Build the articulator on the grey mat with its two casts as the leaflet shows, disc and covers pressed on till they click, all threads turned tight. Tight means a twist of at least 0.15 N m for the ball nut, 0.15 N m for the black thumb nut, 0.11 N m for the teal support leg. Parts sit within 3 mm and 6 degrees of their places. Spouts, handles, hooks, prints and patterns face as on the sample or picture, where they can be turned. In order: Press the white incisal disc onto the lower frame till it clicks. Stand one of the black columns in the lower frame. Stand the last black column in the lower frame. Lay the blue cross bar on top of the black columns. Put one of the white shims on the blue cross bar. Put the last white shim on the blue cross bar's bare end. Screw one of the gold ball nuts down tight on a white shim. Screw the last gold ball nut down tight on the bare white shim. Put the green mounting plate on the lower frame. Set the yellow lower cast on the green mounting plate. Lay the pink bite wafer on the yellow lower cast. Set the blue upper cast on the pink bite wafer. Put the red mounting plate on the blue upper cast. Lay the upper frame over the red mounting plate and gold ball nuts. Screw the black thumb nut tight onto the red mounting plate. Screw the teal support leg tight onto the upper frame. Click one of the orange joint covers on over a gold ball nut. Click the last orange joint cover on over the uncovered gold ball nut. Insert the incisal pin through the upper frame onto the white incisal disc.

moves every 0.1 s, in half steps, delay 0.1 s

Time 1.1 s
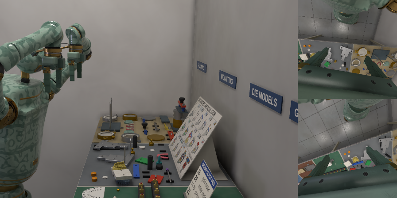C511 R412561589500600499510501599110e373536536 L417560668500600501509499600110e416531735

hold
B501499501
B504496502
R500500500 L500500500 B507492504
B511488506
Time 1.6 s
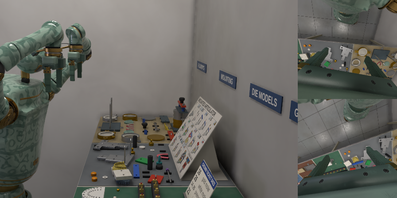C511 R413560589500600499510501600110e374536536 L418560668500600501509499600110e416531735

B515485508
B518482510
B520479512
B522477513
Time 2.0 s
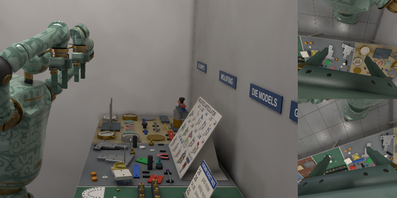C511 R421561583500600499507501600110e383536530 L424560662500600501506499600110e420532730

B524475514
B525474514
B526473515
B526473515
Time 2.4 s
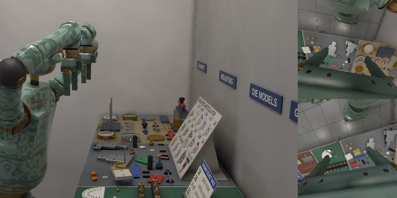C511 R434561575500600499503501600110e397536520 L433560654500600501502499600110e426532722

B525474514
B524475514
B523477513
B521479512
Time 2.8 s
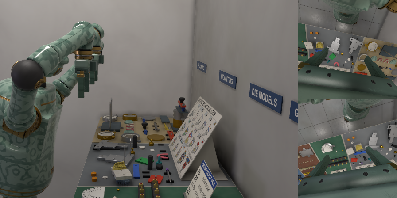C511 R447561567500600499498501600110e413536511 L443560646500600501497499600110e433532714

B517482510
B514485508
B511488506
B508492504
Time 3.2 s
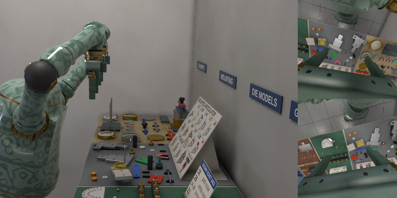C511 R456561562500600499496501600110e425536505 L450560641500600501494499600110e438532708

B504496502
hold
hold
hold
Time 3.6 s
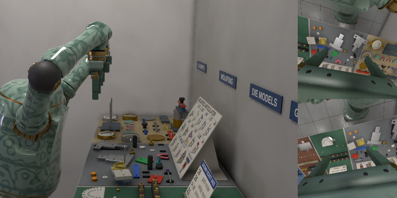C511 R458561561500600499495501600110e428536503 L451560640500600501494499600110e439532706

hold
hold
R496492500 L496494500
R494480500e490478502 L494480500e492480500
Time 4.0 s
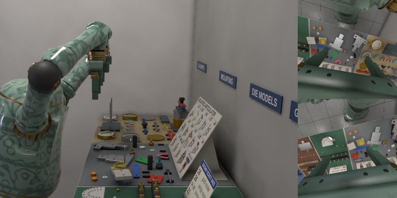C511 R458561561500600499495501600110e428536503 L451560640500600501494499600110e439532706

R494464502500500498500e480456501 L494462500500500498500e486462500
R490448500502502496500e474444503 L494450500e480450497
R480436497502502496500e470446501 L496446500e478448493
R478436497500500494500e470450501 L500448500e480452493
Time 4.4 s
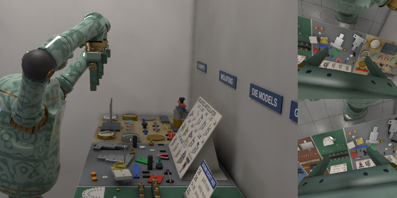C511 R456551561501600500496500600110e424527504 L450551640501600501494499600110e436524706

R480444497500500494500e474452499 L500456500e484456495
R480448499500500496500e476454497 L500460500e486458498
R480450499500500496500e478454497 L502462500e488458498
R486462500e482460495 L504472500e494464500
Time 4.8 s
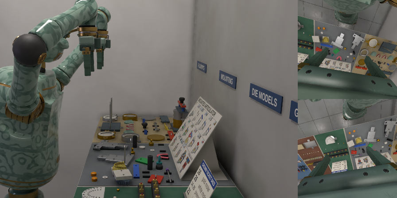C511 R452539561505600500496500600110e418516504 L450541640501600501494500600110e432514705

R494484500500500498500 L504488500500500502500e498482500
L504500502
hold
R500496500
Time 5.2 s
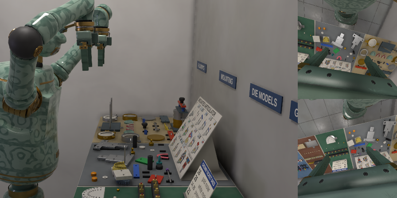C511 R451536561506600500496500600110e415511503 L452539640499600500494499600110e432510705

hold
R498500500500500500497 L498498500500498498497
R508514506500504500500e518508499 L506514502500488498500
R520530513500508502492e540520499 L516534509500476500493
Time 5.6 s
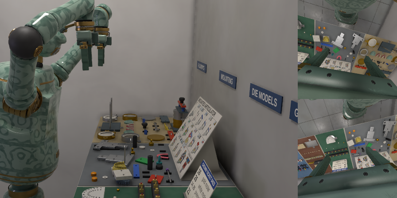C511 R451536561506600500496500600107e415511503 L451539640500600500492500600107e432509705

R537550523500514502500e562532504 L529558517500458500500
R549570532500520502493e568536508 L539576521500442500493
R555578536500522502500e564534514 L543586523500436500500
R553580536500522500492 L543588525498434500493
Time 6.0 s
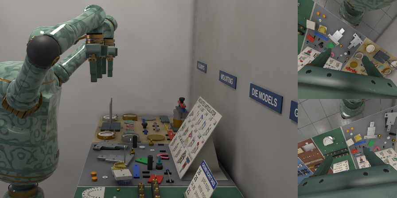C511 R459549566505600499508500600092e427517504 L459553644500600501458499591093e436517709

R553580536500522500500 L541590525498432500500
R555580536502522502493 L541590525500432498494
R555582536502522502500 L543590523500434498500
R555582536502522500492 L543590523500434500493
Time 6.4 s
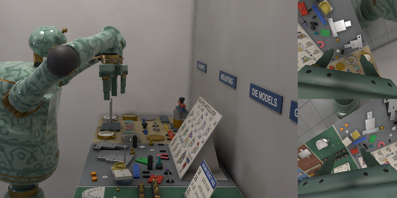C511 R471567574503600499524501597077e440524509 L468573650500600500419500559080e442529715

R557580536502522500500 L543590525500432500500
R557580536500522500493 L541590525500432498493
R555582536500522500500 L541590525500432498500
R555582536502522500492 L543588525500434500493
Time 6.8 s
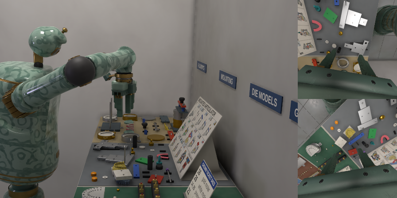C511 R483585582502600498540501592062e451532516 L478593655500600500401500512066e446542719

R557582536502522500500 L543588525500444500500
R557580536502522500492 L543590525500460498494
R557580536502522500500 L545588526500478498500
R557580536500522500493 L545588525500492498493
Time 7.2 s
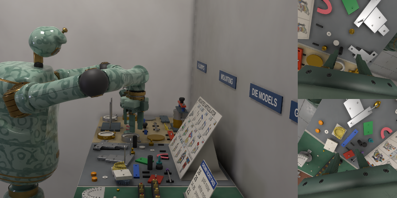C511 R495603590500600499555501584046e460542525 L488613660500600500403500475053e448554721

R557580534500522500500 L543586525
R553578532502520500497 L543582525
R541560525502516498500 L533562519
R529540517500512498500 L522540511
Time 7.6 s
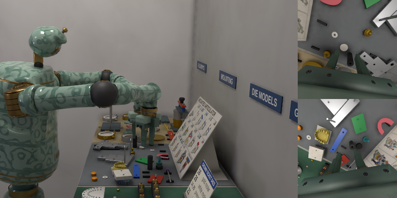C511 R507620597498600500567501574036e467554537 L498632666500600500404500473046e450565719

R516520509500506498500 L510520504
L504506502500502500497
hold
L500498500
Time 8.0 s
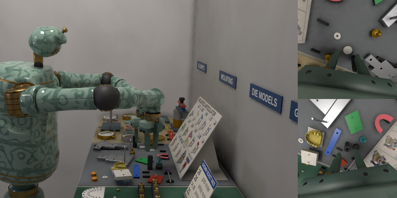C511 R510624599499600500570501572036e468557541 L500636667500600500403500474043e450568718

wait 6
L498498500
R498496500
hold
hold
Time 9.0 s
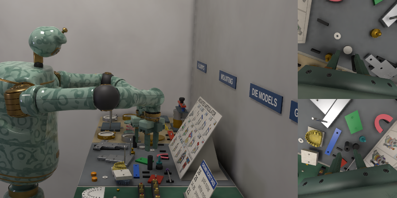C511 R510624599500600500570501572036e468557541 L500636667500600500403500474043e450568718

hold
L500516496500492498500
L500532492500488498500
R500500500 L500532494500492500500
L500522498
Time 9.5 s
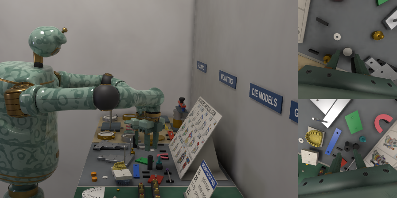C511 R510624599500600500570501572036e468557541 L500639666501600500405501470043e451570718

L498512498
hold
hold
L500498500500500500475
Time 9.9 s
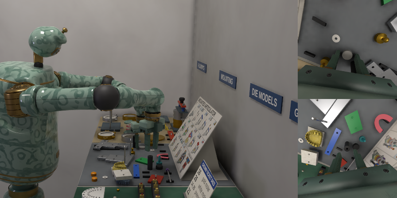C511 R510624599499600500570501572036e468557541 L500643666501600500405501468043e451572717

hold
hold
hold
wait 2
L498480500
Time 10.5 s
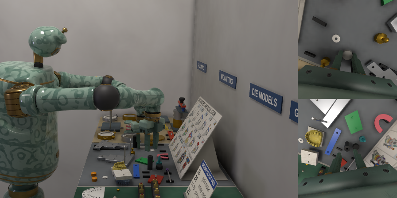C511 R510624599499600500570501572036e468557541 L500643666501600500405501468028e451572717

L498456500
L500428500
L498408500500498500500
L498396498
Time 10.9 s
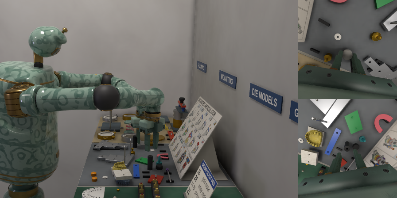C511 R510624599499600500570501572036e468557541 L500634666501600500405501468028e451567718

L494394496500498502500
L475404479500496502500
L453422460
L436452444500498500500
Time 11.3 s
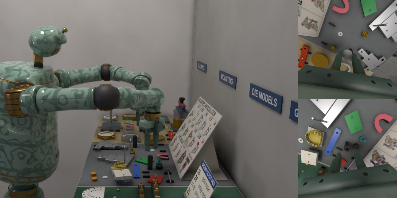C511 R510624599499600500570501572036e468557541 L498612664501600500406501466028e450555718

L424480433500498500500
L420506431500498500500
L422526433500496502500
L426548438
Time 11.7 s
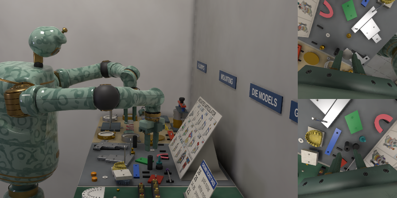C511 R510624599499600500570501572036e468557541 L482607651501600501406502465028e451552716

L434564444498498500500
L438574446498498500500
L440574448
L442572450498498500500e517562461
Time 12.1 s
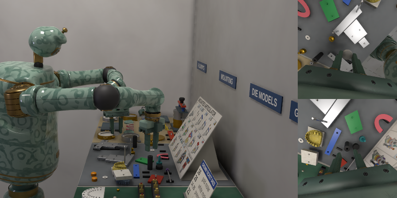C511 R510624599499600500570501572036e468557541 L468620638501600501407501463028e455561709

L443568454
L455552465
L473534477
L486516488
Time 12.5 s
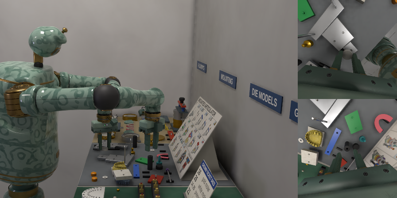C511 R510624599499600500570501572036e468557541 L457634629501600500407501462028e459572701

L492506496
L496502498500498500500
L500500500
hold
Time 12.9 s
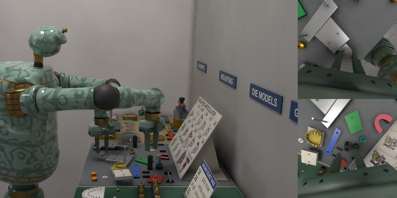C511 R510624599500600500570501572036e468557541 L455637627501600500408501461028e459574699

hold
L498504502502500502500
L498510504
L500514502
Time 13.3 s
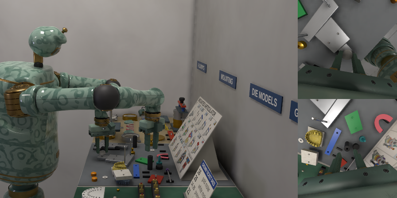C511 R510624599499600500570501572036e468557541 L455637627500600501408500461028e459574699

L500512502
L498510500
L498510502502500500500
L500510502
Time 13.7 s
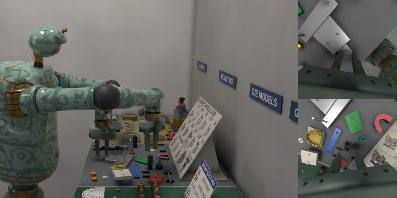C511 R510624599500600500570501572036e468557541 L455640628500600501408500461028e459576699

L500512502
L500514502
L500518502
hold
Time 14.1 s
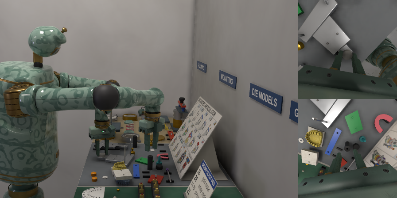C511 R509624599500600500570501572036e468557541 L455640628500600501408501461028e459576699

hold
L498512502
L500508502
L500504502
L500500502500500500510
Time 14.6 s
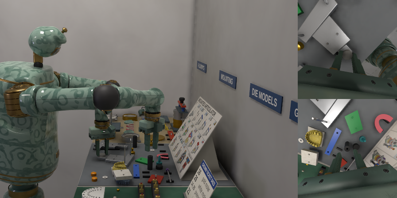C511 R510624599499600500570501572036e468557541 L455640628500600502408500461028e459576698

hold
hold
hold
R498502500 L498496500
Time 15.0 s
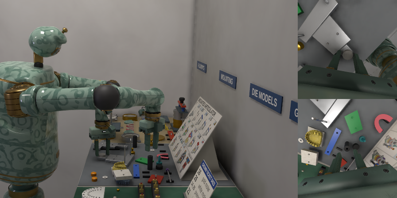C511 R510624599499600500570501572036e468557541 L455640628500600501408500461038e459576699

R494518502500502498500 L498480500
R492534502498504498500 L502464504
R494544502 L521460527500502500500
R498548502 L540464551
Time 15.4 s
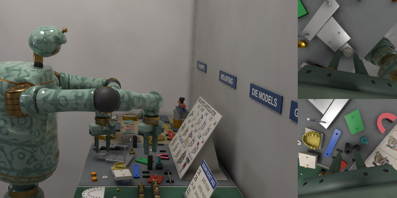C511 R509629599500600499571500571036e468559541 L456635629500600501408500462038e459573699

R498538502 L556474570500502500500
R498524500500500500477 L562480576
R498510500 L563484578500502500500
L561484580500504500500
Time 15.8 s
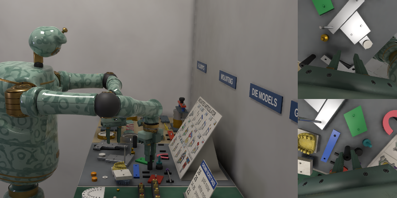C511 R509636600501600499571500570021e469564542 L468629644500600501407500463038e454567712

L563484582
R498504498 L563484580500502498500
R498504498500500500490 L562484576500502498500
L558484572500502500497
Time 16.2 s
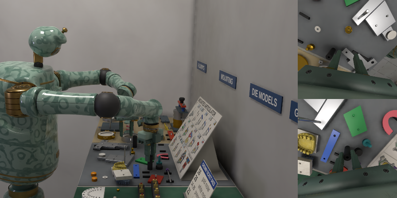C511 R509636600501600499571500570021e469564542 L482626661500600500406500465038e447563723

L544486555
L529492537
L513496518502500498500
hold
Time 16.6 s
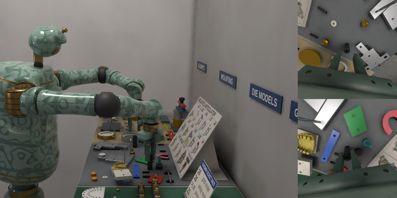C511 R509636600501600499571500570021e469564542 L490623672500600499406499466035e444561727

L500498498
hold
hold
hold
R494484500
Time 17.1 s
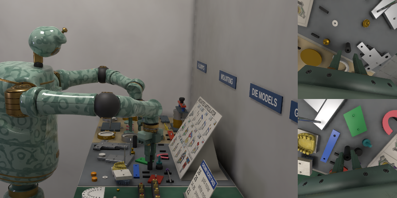C511 R509636600501600499571500570021e469564542 L491623672500600500406500466035e444560727

R488462502500502502500
R476434505500504500500
R460418511500506500500
R444416514500510502500
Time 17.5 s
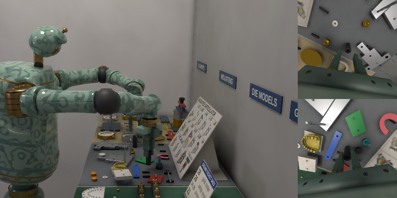C511 R506629600501600499572500569021e468559540 L491623672500600500406500466035e444560727

R431422518500510502500
R419440521500508502500
R415460523500508502500
R431482520500508502500
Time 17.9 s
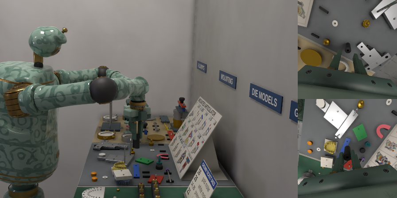C511 R492612604501600500577500564021e466549537 L491623672500600500406500466035e444560727

R453496514
R474502507
R488500504
hold
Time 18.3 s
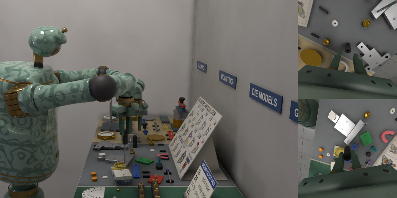C511 R481611607500600499579500562021e466548537 L491623672500600500406500466035e444561727

hold
R498500500
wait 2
R500502500502502500500
R502508502
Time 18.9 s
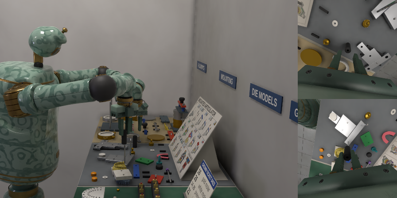C511 R481611607500600500579500562021e466548537 L491623672500600500406500466035e444560727

R502510502
R500510500
R500510500
R500510500
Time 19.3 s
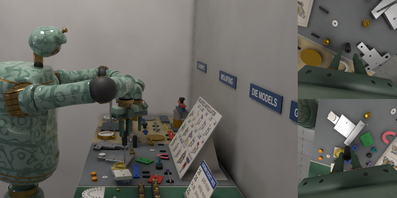C511 R481613608500600500579500561021e466550537 L491623672500600500406500466035e444560727

R498512498
R498510498
R498508498
hold
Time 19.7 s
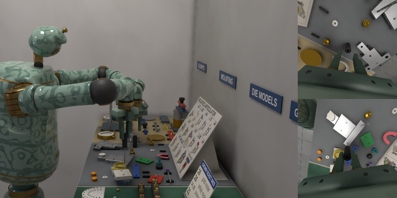C511 R481615608500600501579499561021e466551537 L491623672500600500406500466035e444561727

hold
hold
R498516498
R498532498
